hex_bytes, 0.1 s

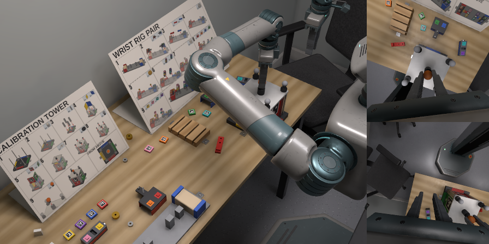R 464 1018 1380, -1 100 0, -53 0 -85, 32. L 266 1074 1256, 0 100 0, 15 0 99, 27. Base. Camera 1275, -2 71 70, 100 3 0

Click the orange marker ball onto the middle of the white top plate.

800800800800800800C03800801821800800800FFB800800800
